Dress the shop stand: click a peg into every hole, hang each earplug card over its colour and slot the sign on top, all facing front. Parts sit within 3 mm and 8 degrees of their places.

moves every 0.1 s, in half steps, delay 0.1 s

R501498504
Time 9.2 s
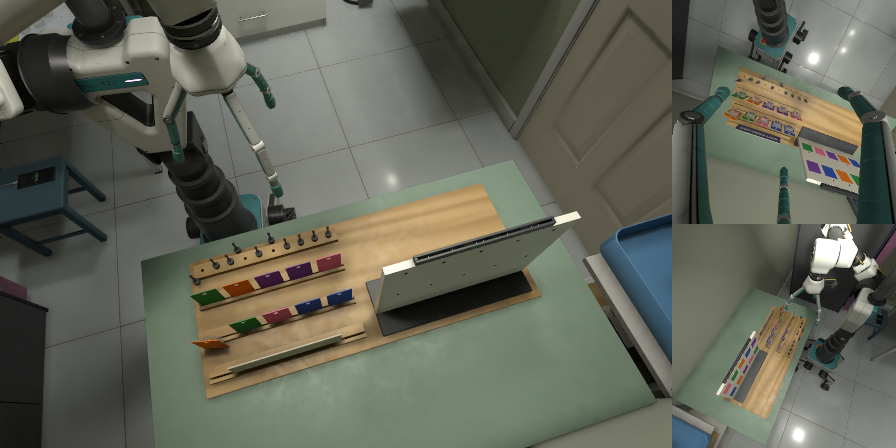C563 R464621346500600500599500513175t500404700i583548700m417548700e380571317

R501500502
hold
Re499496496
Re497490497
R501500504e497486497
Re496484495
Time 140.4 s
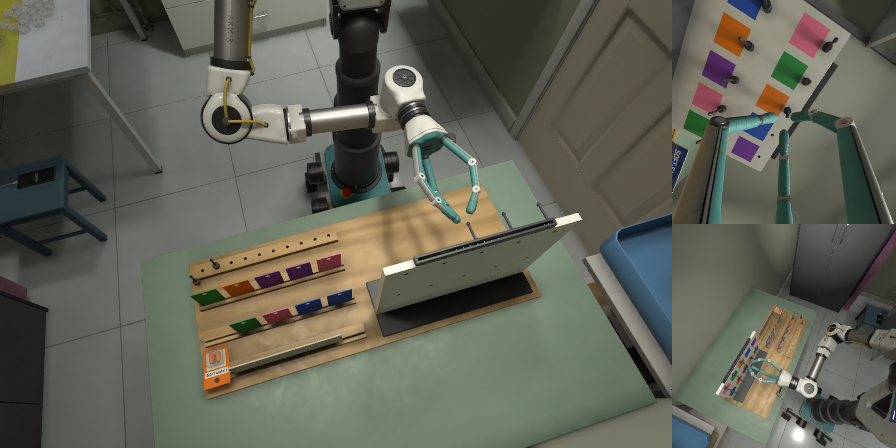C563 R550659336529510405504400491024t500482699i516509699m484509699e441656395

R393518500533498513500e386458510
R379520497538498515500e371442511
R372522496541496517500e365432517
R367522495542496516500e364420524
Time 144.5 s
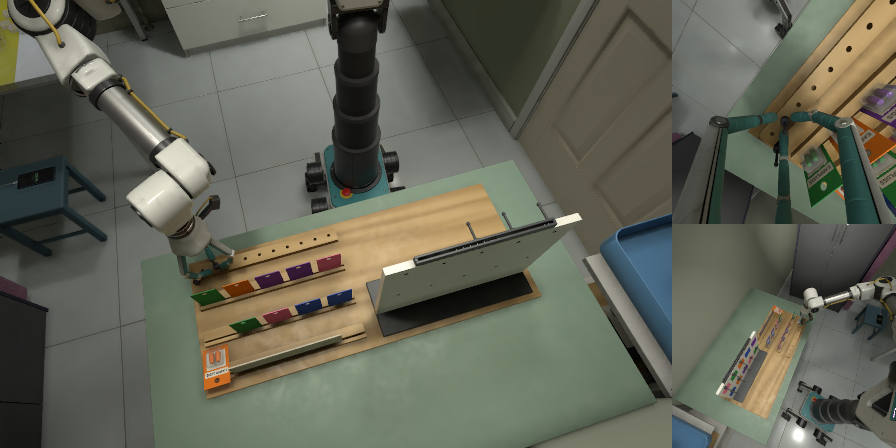C563 R427712334500600500544500410024t500482699i516509699m484509699e383606408

R503498503
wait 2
Rt500504500i496498500m504498500
hold
Rt500504500
Rt500504500i496498500m504498500
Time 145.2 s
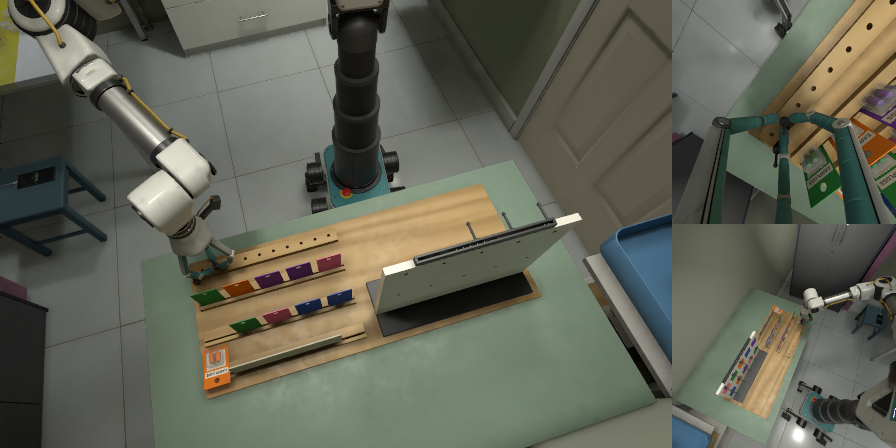C563 R427712334500600500544500410015t500486699i512507699m488507699e383606408

Rt500504500
Rt500504500i496498500m504498500
Rt500502499i496498498m504498498
Rt500506497i491494496m509495496
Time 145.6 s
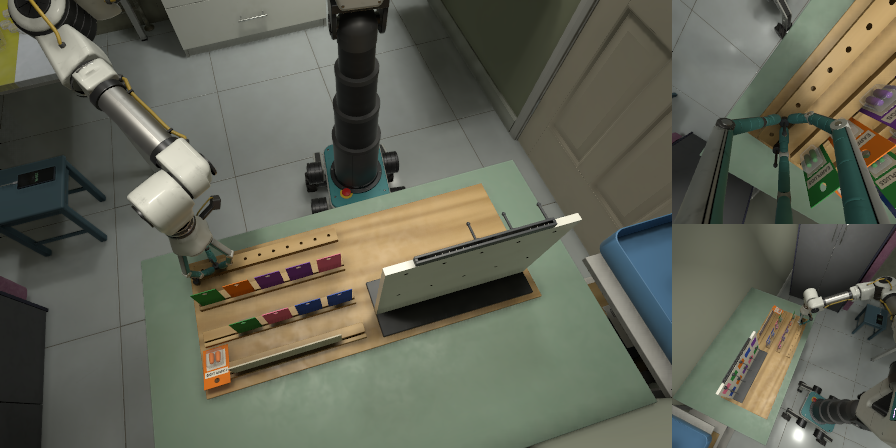C563 R427712334500600500544500410012t500488700i511507700m489506700e383606408

Rt500510496i486491494m514492494
Ri487492495
Rm513493495
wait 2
R501486502
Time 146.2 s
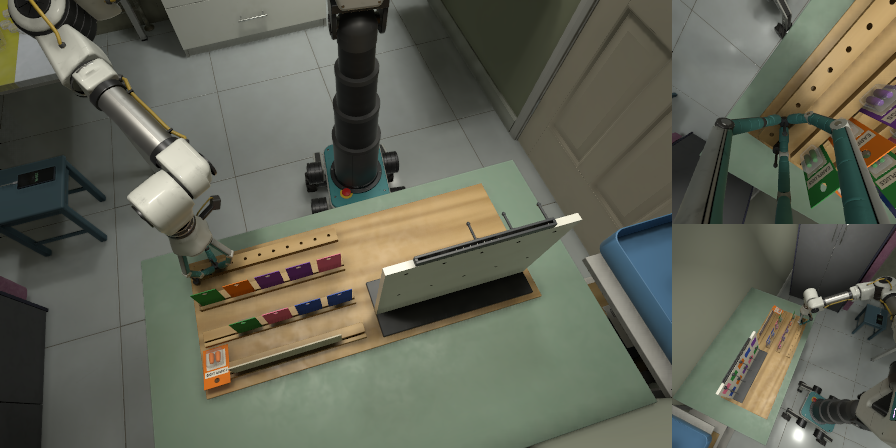C563 R427712334500600500544500410010t500489699i510506699m490506699e383606408

R501474502
R501456504495500498500
R507446506488502496500
R524444506481502495500
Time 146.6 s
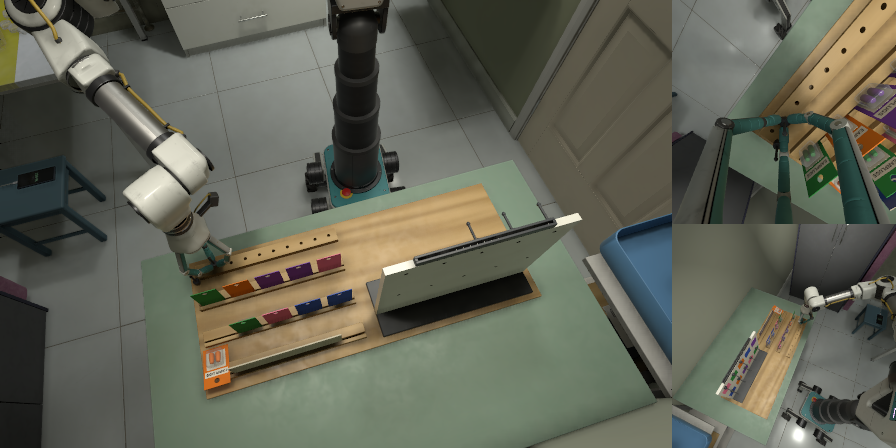C563 R427707334501600497544497410010t500489699i510506699m490506699e381604410

R546450508476502492500
R576454507470502488500
R597456508465504486500e484490530
R613454510459504483500e487494527
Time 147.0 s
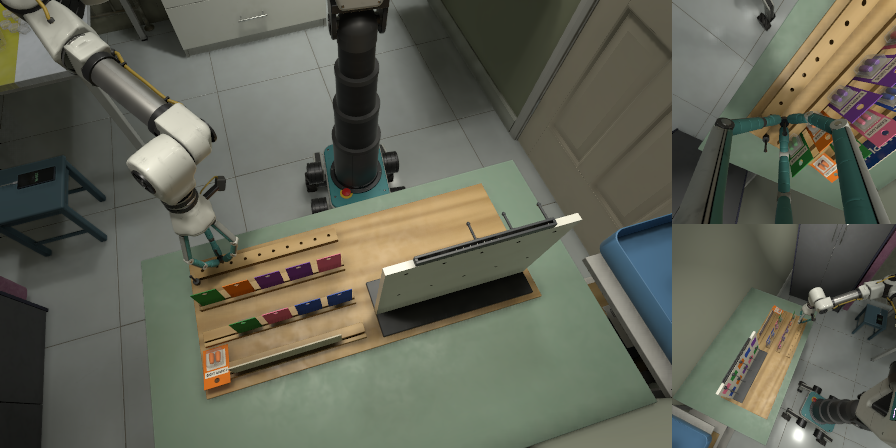C563 R437699333507598481541480411010t500489699i510506699m490506699e377602416

R624450510455504483500
R630450510454504481500
R632450509454504481500
R634450509452504482500
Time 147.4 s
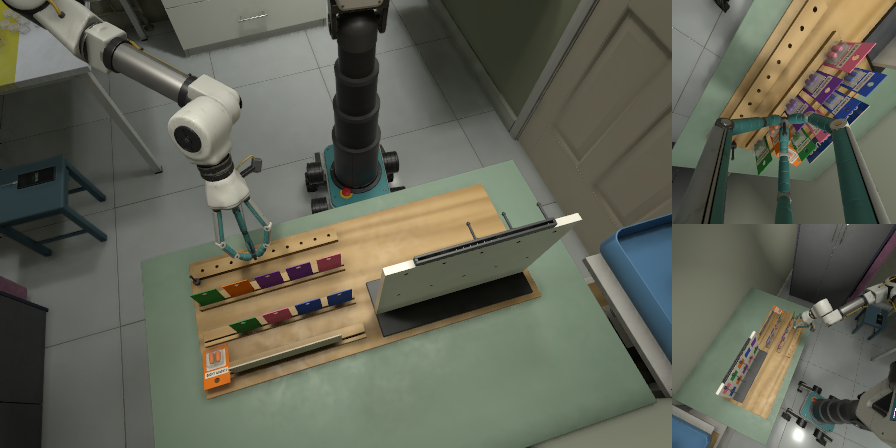C563 R459691333515589457536454419010t500489699i510506699m490506699e377604417

R632450509452504482500
R634450509452504480500
R634450509452504480500e539576474
R633450507450504481500
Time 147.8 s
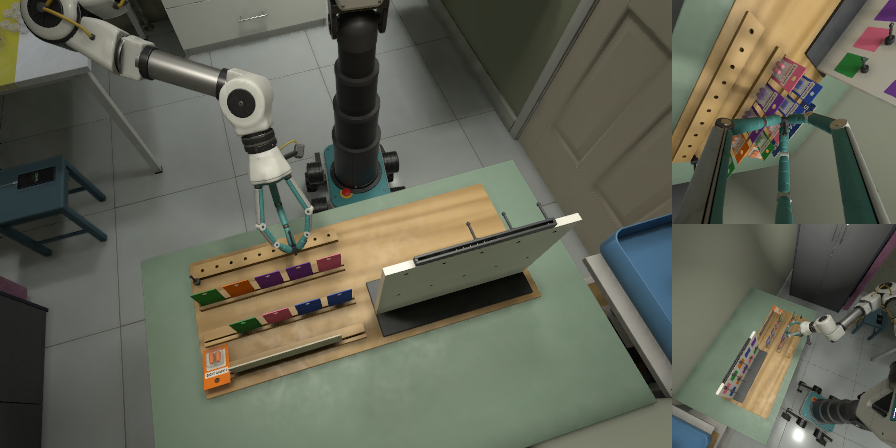C563 R481682333522572434528431433010t500489699i510506699m490506699e383616413

R633450507450504483500
R633452507450504483500
R633452505452504482500e591606469
R633454505452504482500e600600470
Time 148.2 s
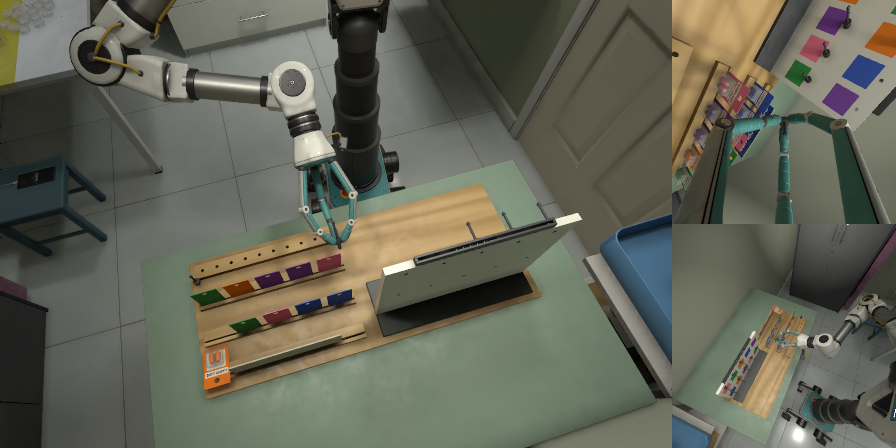C563 R504672332526549417518413455010t500489699i510506699m490506699e397634407

R633454505452504482500i486493494e607592472
R630456504452504482500e611584477
R622458505455504483500e610572479
R607462504460502485500e598556482
